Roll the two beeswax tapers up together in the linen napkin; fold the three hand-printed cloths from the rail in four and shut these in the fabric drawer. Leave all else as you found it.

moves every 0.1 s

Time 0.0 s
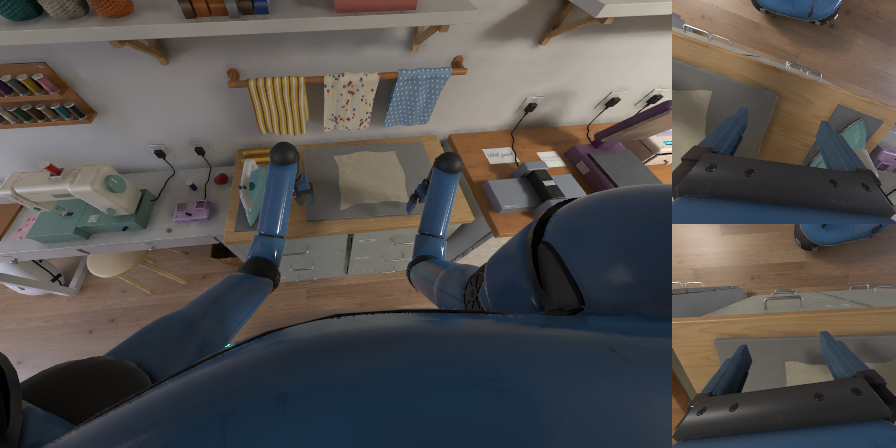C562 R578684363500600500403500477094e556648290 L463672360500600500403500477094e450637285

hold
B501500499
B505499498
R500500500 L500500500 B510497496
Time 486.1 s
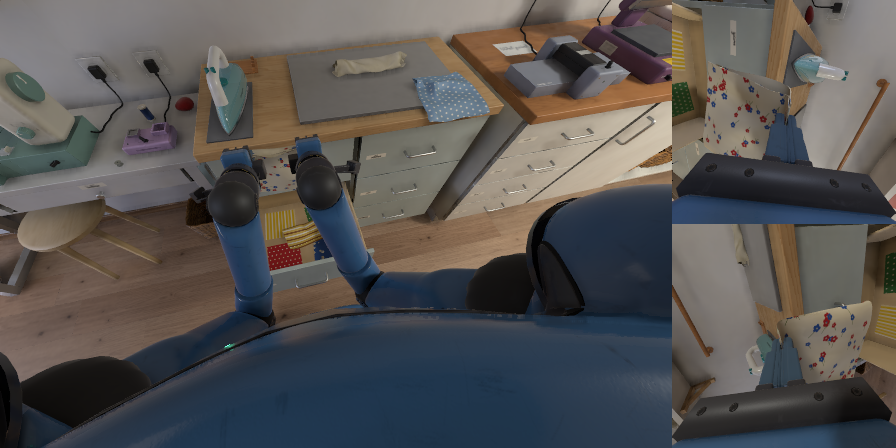C562 R478604360479541589510591461003e521648280 L442604352479541589490409540003e448650262

hold
hold
hold
hold
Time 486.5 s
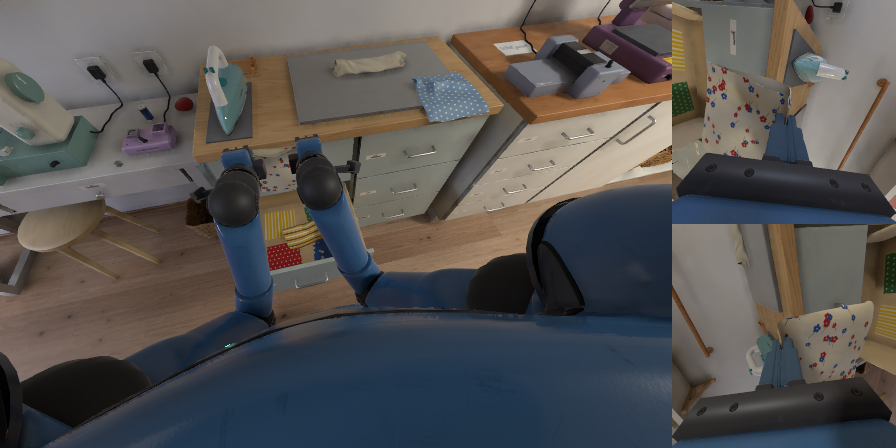C562 R478604360479541589510591460003e521648280 L442604352479541589490409540003e448650261

hold
R501501500 L501501500
R501509499497500500500 L500509499498500500500
R501517497495500499500 L501518498495500499500
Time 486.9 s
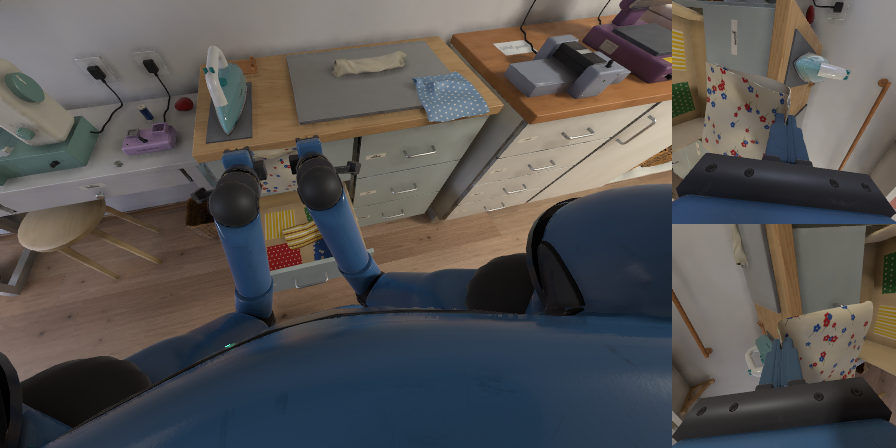C562 R478606360479542588509591459003e522648279 L442606352479542588490409541003e447650260

R501526497493500498500 L502526497492500498500
R501533497491500498500 L502532496491500498500
R502537497489500498500 L501537496490500497500
R502539496488500497500 L501540497488501497500
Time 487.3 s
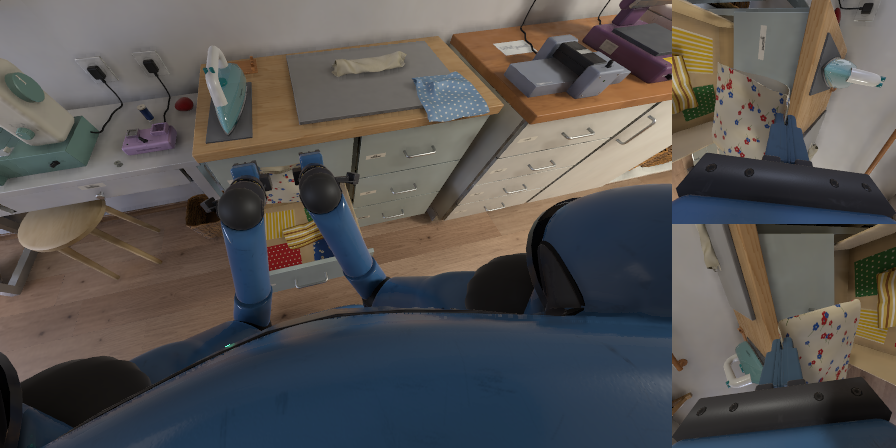C562 R478618359480552583512585449003e526650276 L443617350480552583488414550003e446652255

R501541497487500497500 L501541498487500497500
R500540499487500497500 L501541499487500497500
R500540500486500497500 L500540499486500497500
R501541500485500497500 L500540499485500497500
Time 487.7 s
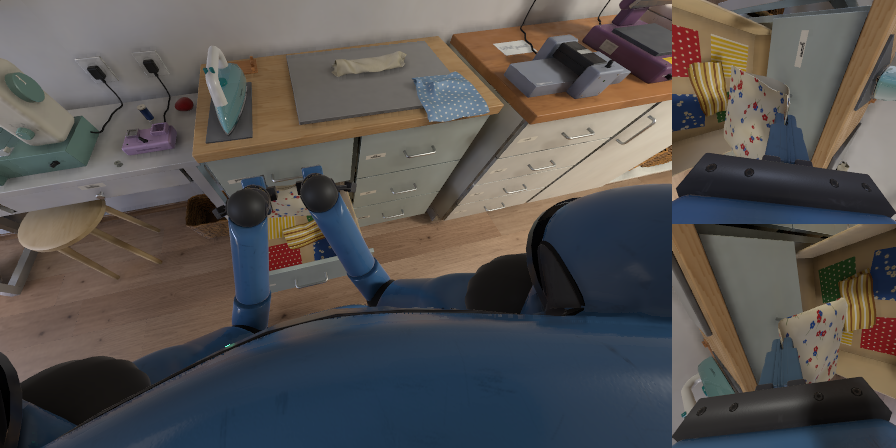C562 R479638358484570569516571432003e529651275 L443638350483570569484429568003e445653252

R500540499485500496500 L500540500485500496500
R500540499485500496500 L500540500485500496500
R500540500485499497500 L500540500485500496500
R500539500485500497500 L500539499485500496500
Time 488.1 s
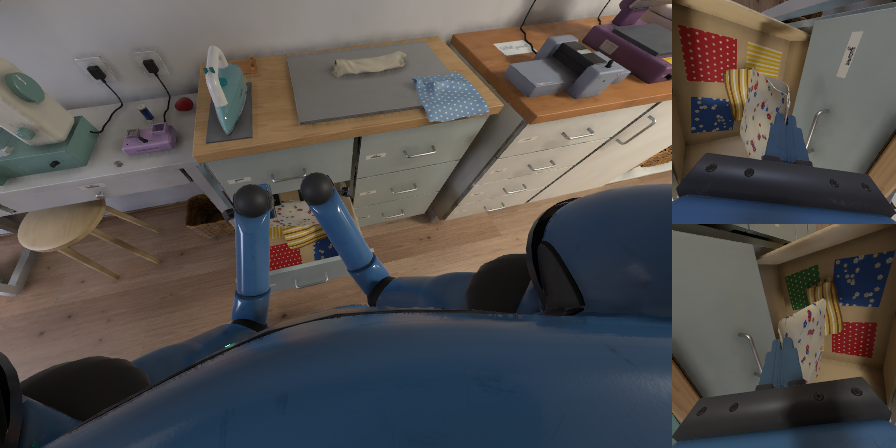C562 R479657358488585551520553417003e529651277 L443657350488585551480447583003e444652254

R500538500486500497500 L500539500485500497500
R500538500486500497500 L500539500486500497500
R500539500486500497500 L500538500486500497500
R500538500486500497500 L500537500487500497500
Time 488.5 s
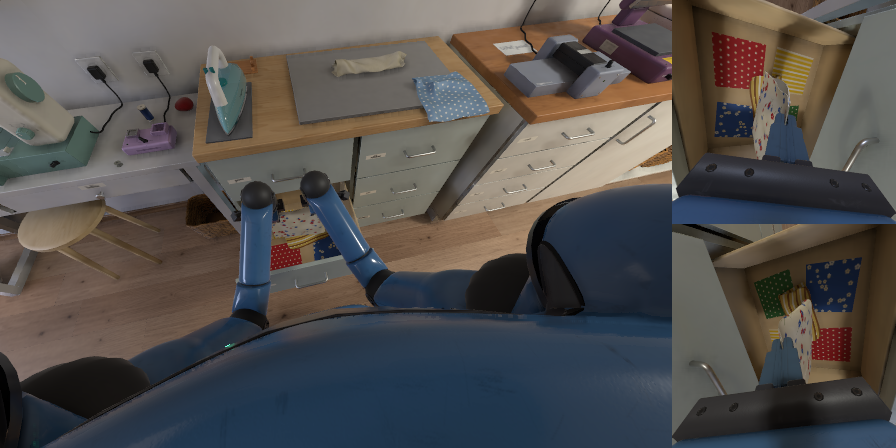C562 R479674358493595531521532408003e528650281 L443674350492595531478468592003e443651259

R500534501488500497500 L500534500488500497500
R500529500490500497500 L500529501490500497500
R500521500492500498500 L500521500492500498500
R500514500495500499500 L500514500495500499500
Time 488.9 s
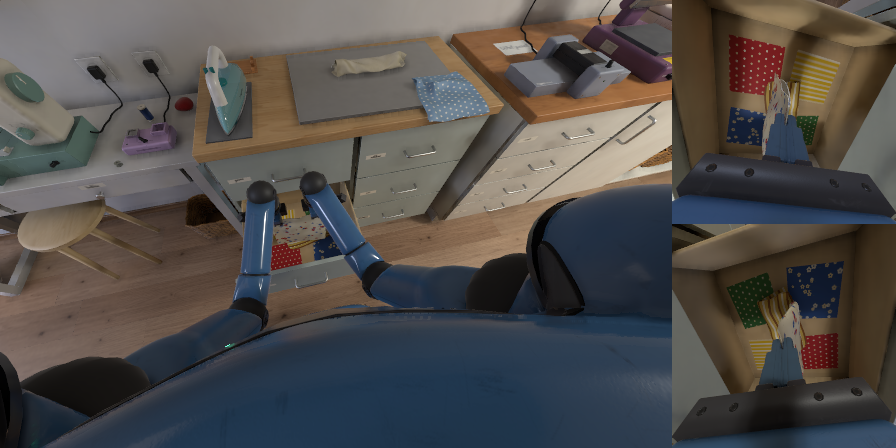C562 R479687358497599517522517404003e526648286 L443687350496599517477483596003e443649263

R500506500 L500507500
R501501500499500500500
L500499499
hold
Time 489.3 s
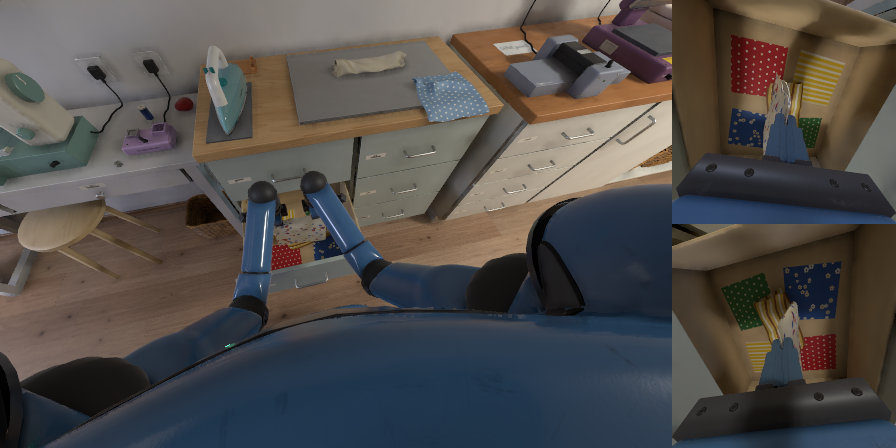C562 R479689359497599513522514403003e526647287 L443690350496599514477486596003e443649264

hold
hold
hold
R500504499 L500503499499500499500
R499508498500499500500 L500508498
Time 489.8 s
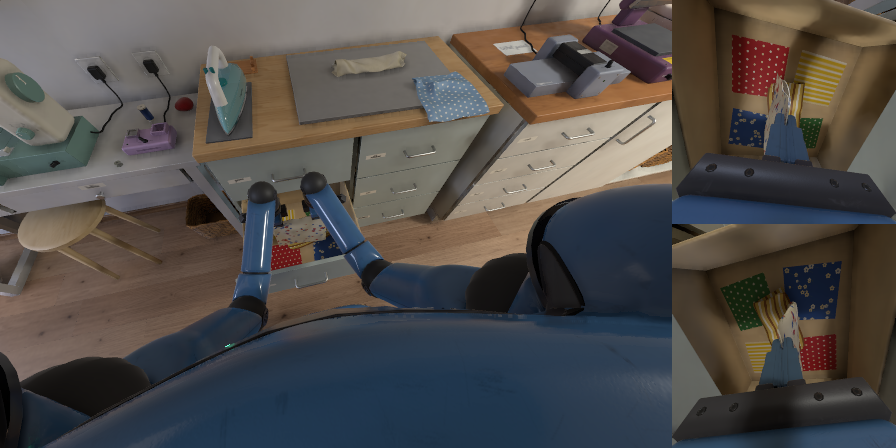C562 R479691358497599513523514404003e526647287 L443691350497599513477487596003e443649264

R500510496 L500510497499501500500
R501510494499500500500 L501511495498501500500
R501509492 L502509493
R502507491499500500500 L502507491499500499500
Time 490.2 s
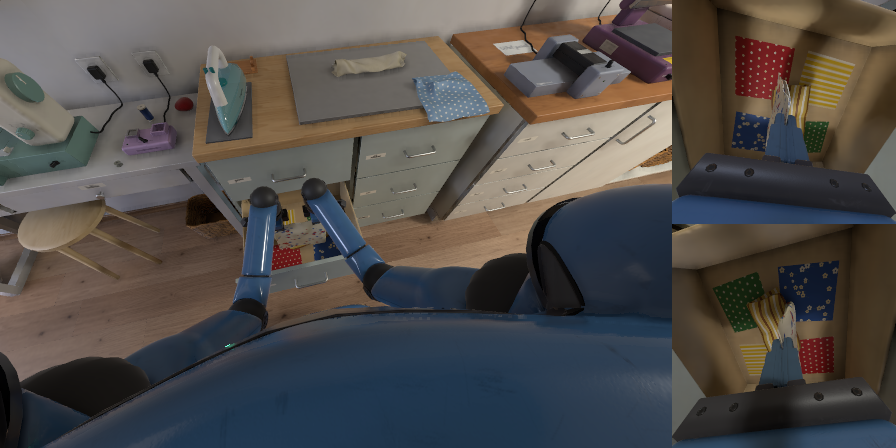C562 R479695356497599513523513404003e527648284 L444695348497599511478488597003e443650262

R503505488 L503505488
R503504486499500499500 L503503486
R504503485 L504503484499500500500
R504503484499500500500 L504503484
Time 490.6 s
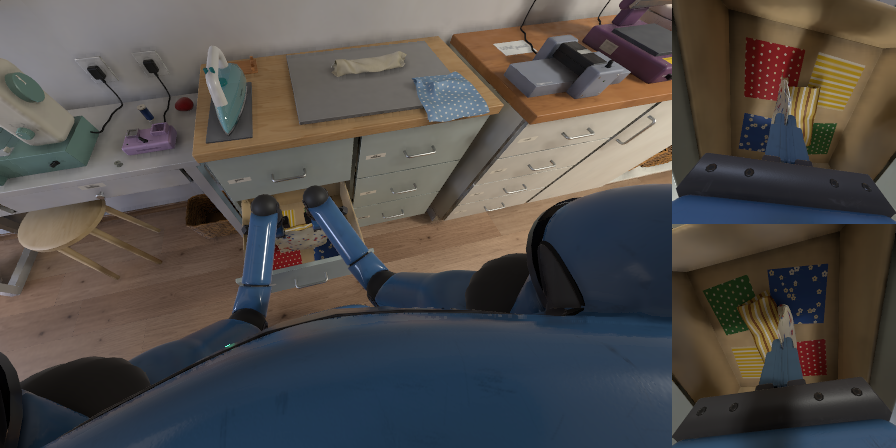C562 R480697350498599512523512403003e529650280 L445697342498599511478489597003e443651257

R503504484498500500500 L504504484498500500500
R503505485 L504504485
R504504486498500500500 L503504486498500499500
R504505485497500499500 L503505485497500499500
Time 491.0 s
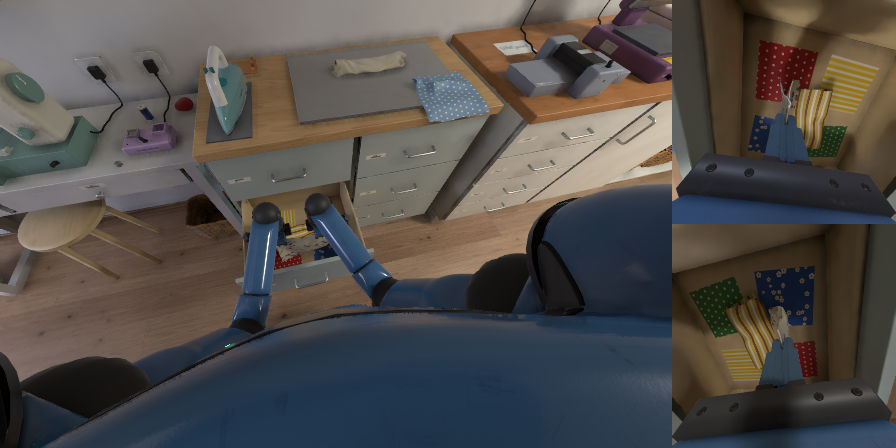C562 R482699343498600509523509403003e532652276 L447699334499600508478492597003e443653251

R503505485497500499500 L503505485497500499500
R503505485497500499500 L503505485497500500500
R504505485497500500500 L504505485497500500500
R504505484498500500500 L504505484
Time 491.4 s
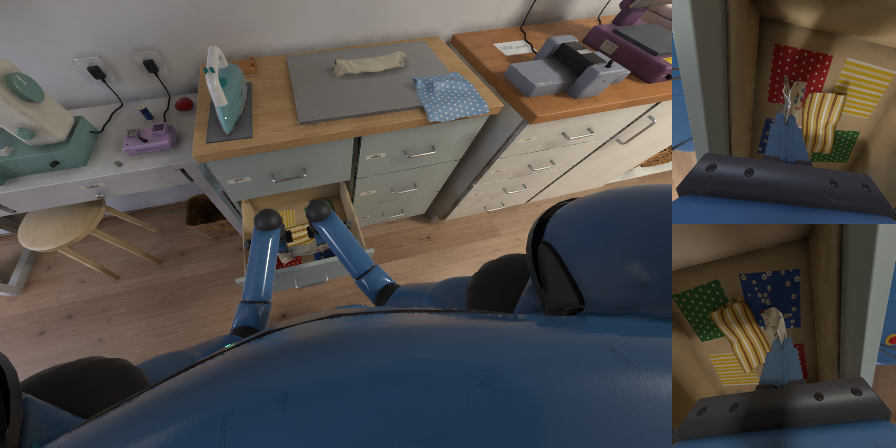C562 R484701336499600505523505403003e534653272 L449701328499600504478496597003e443654247

R504506483 L504506483499500499500
R504506484498500499500 L504506484498500499500
R503507488 L503507488
R501508493498500500500 L501508493498500500500
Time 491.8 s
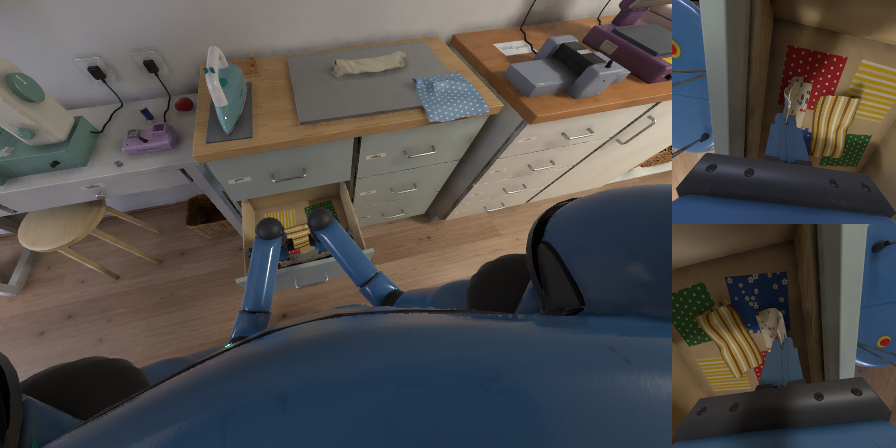C562 R485704330500600503523503403003e537654268 L450704322500600502478498597003e442654242

R501510497497500500500 L500509497497500499500
R501510499497500499500 L500510499497500499500
R500508500 L500509500
R500506500499500500500 L500506500499500500500
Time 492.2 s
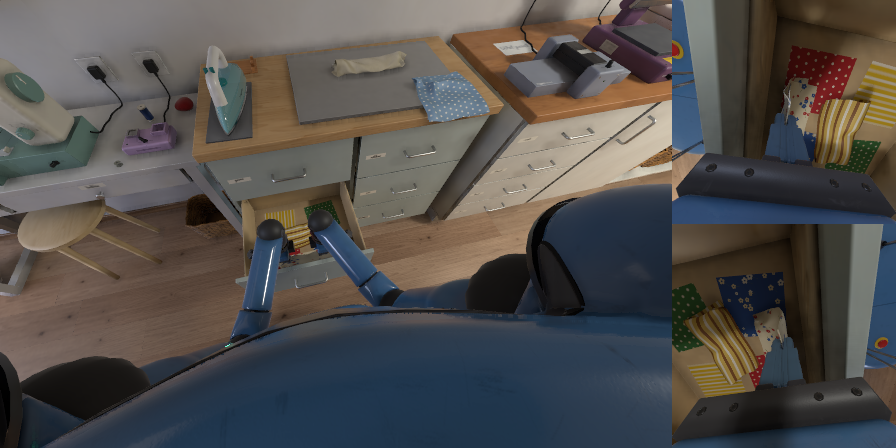C562 R485709329500600499523499403003e537654268 L450709321501600498478502597003e443654242

R500503500
hold
L500500500
hold
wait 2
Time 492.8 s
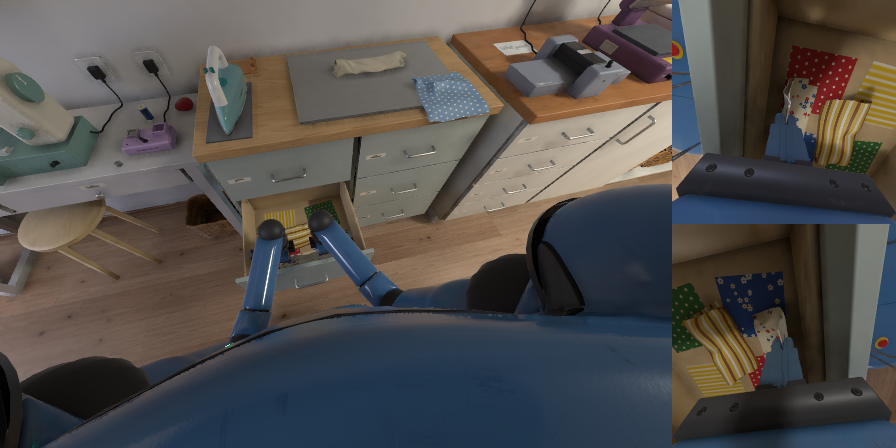C562 R485709329500600499523499403003e536654269 L450709321501600498478502597003e443654242

R499503502 L500503502
R499506505 L499506505500499500500
R499508507498500499500 L499509507498499500500
R498511508496500499500 L499511508496500499500
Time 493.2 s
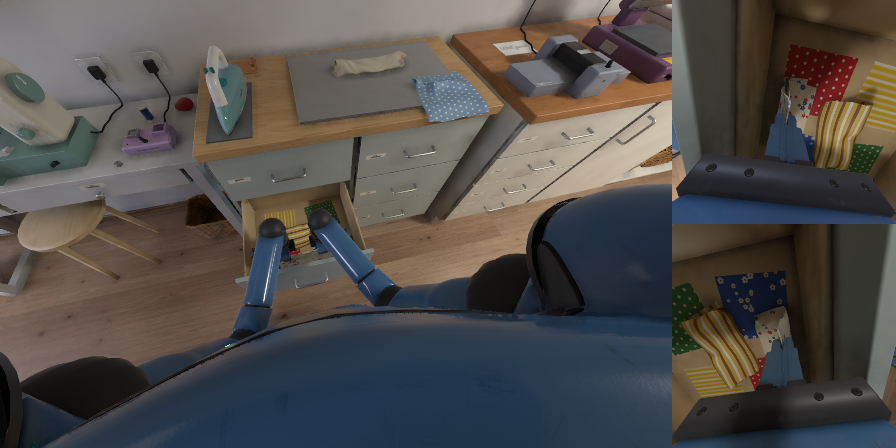C562 R485712332501600497523497403003e535653271 L450712323501600496477504597003e443654245

R498513508495500499500 L498514508496500499500
R498514508496500499500 L498515508497500499500
R498516507 L499515507498500499500
R499517505498500500500 L498516505498500500500
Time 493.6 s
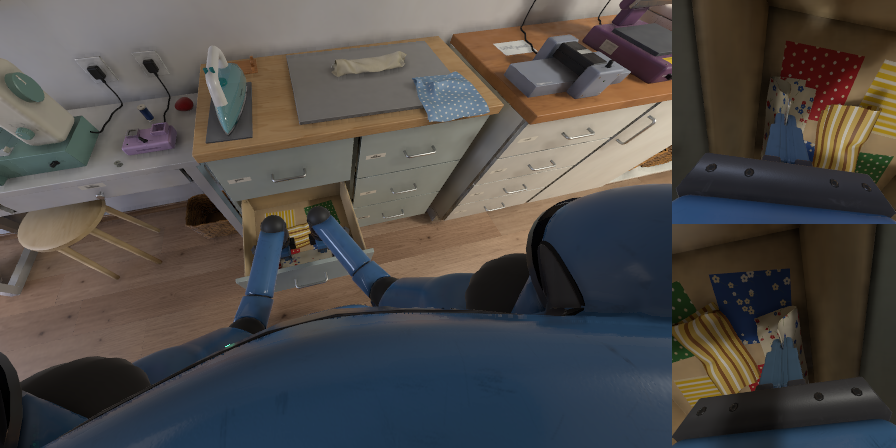C562 R484719335502600492523491403003e531651276 L449719327502600491477509597003e443653252

R499517505 L498517505
R498517505499500500500 L498518505499500500500
R498517505499500499500 L498517505499500499500
R499517505498500499500 L499517505498500499500
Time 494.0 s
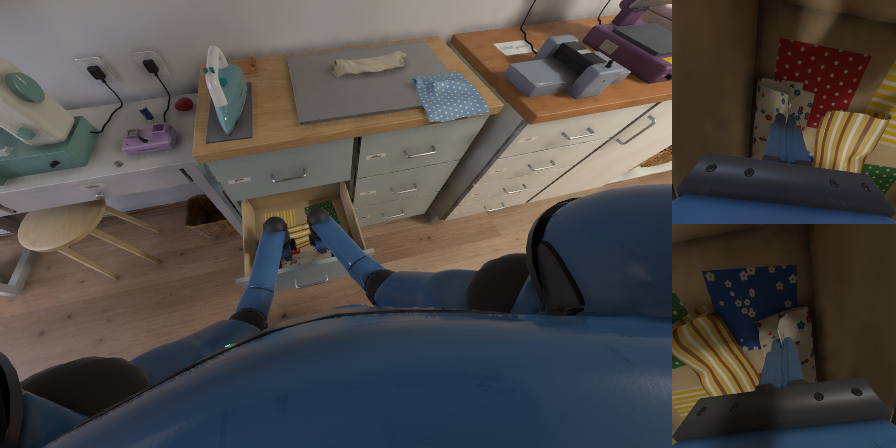C562 R483727337503599489523489403003e528650281 L448727329503599489477511597003e443652256

R499517504 L499517504
R499517504499500500500 L499517504499500500500
R498517504498500500500 L499517504498500500500
R498517504 L499516504
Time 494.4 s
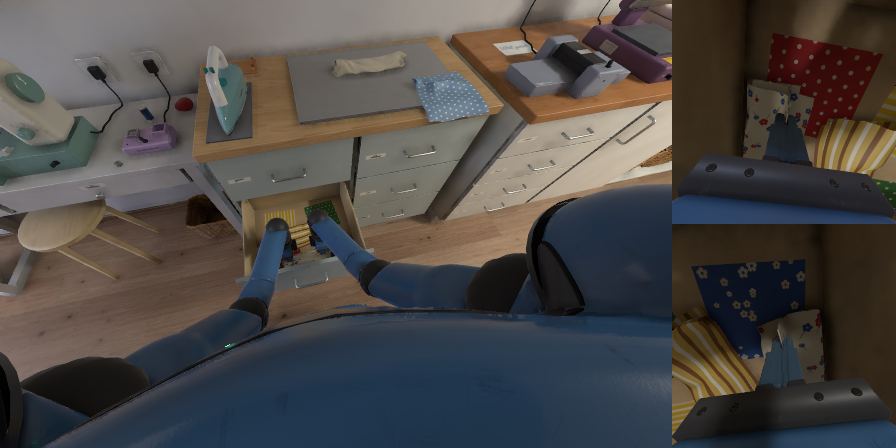C562 R483735339503599486523486404003e525647287 L447735331503599486477514596003e443649263

R499515504499500500500 L498515504499500499500
R499512503499500500500 L498513502499500499500
R499509501499500499500 L499510501499500500500
R499507501 L500509499
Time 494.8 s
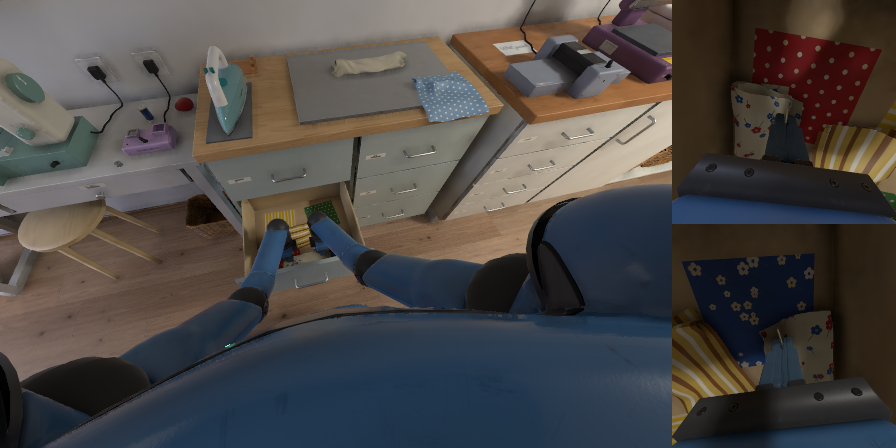C562 R482740340504599485523484404003e521644292 L447740332504599485477515596004e443647269

R499503501 L500505499
hold
hold
L500500500
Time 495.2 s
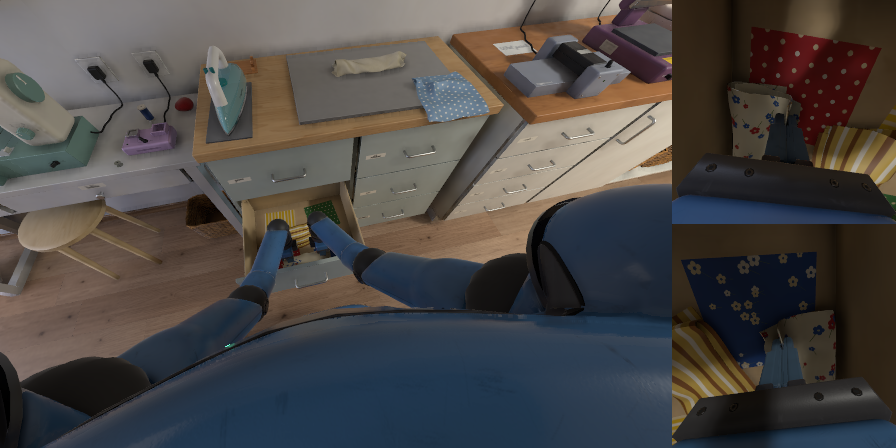C562 R482741340504599485523484404003e520643293 L447741332504599485477516596004e443647270

L500500500
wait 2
R500500500500500500523 L500500499500500500522
hold
L500501500
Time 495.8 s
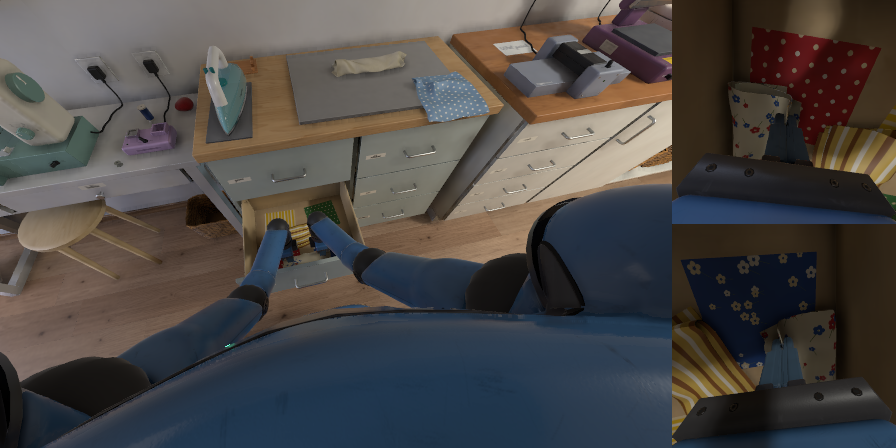C562 R482741340504599485523484404003e520643293 L447741332504599484477516596005e443647270

hold
hold
hold
hold
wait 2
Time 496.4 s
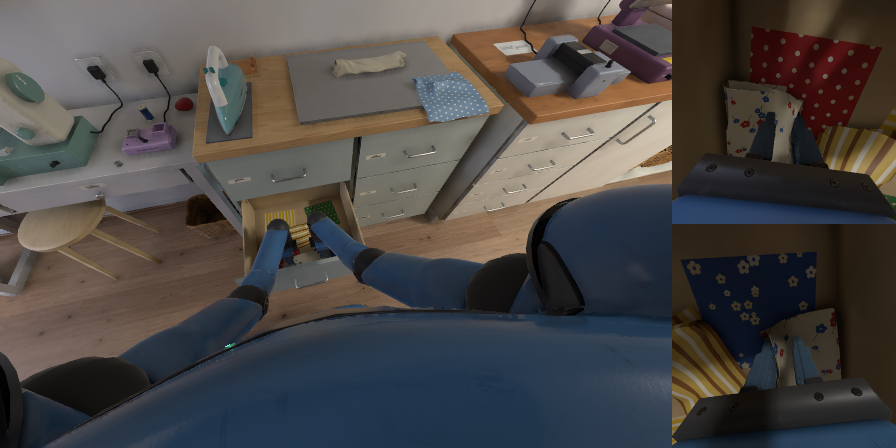C562 R482741340504599485523484404026e520643293 L447741332504599484477516596026e443646270

R500498502500500501500 L499499501501500500500
R499496505501501501500 L498498503502500500500
R498494507502501501500 L497496506502500501500
R498492510503500501500 L497494509503500501500
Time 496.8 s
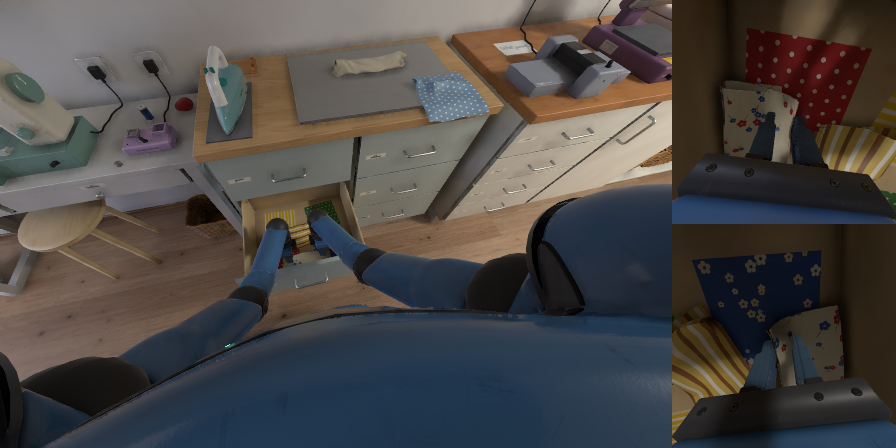C562 R482740342503599486522486404026e521643293 L446740334503599487477514596026e443647270

R498491511504500501500 L498491511504500501500
R498491510504500501500 L498490510504500501500
R498490507504500501500 L498489507504500501500
R499488506504500501500 L498488505504500501500
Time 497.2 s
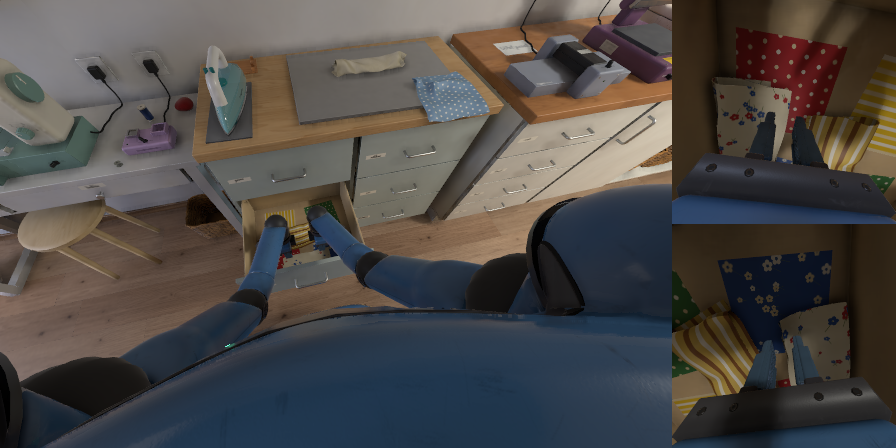C562 R481735347501600493522493403026e522644291 L445735338502600493477507597026e442647268

R499486504505500501500 L499487504504500501500
R499486503505500501500 L499486504505500501500
R499487502504500501500 L499487502504500501500
R500488502504500501500 L500488502504500501500
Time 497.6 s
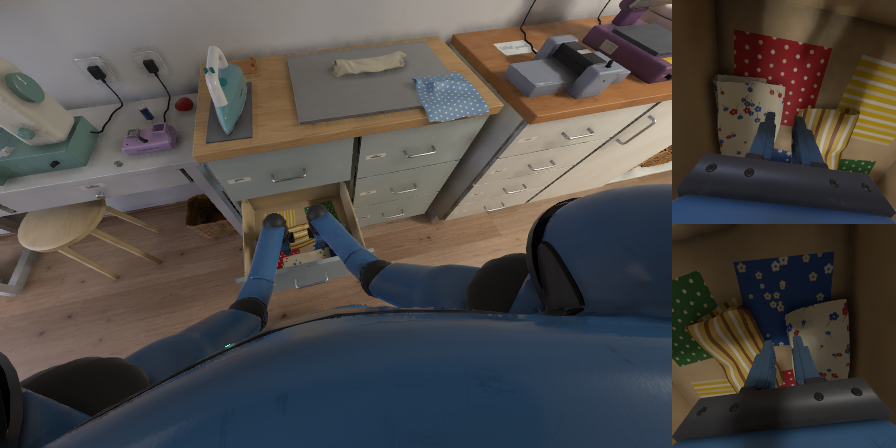C562 R480729348499600500523500403026e525647286 L445729340500600500477500597026e442650263

R500490501503500500500 L500490501503500501500
R500493500502500500500 L500492500502500500500
R500496500 L500496499501500500500
hold
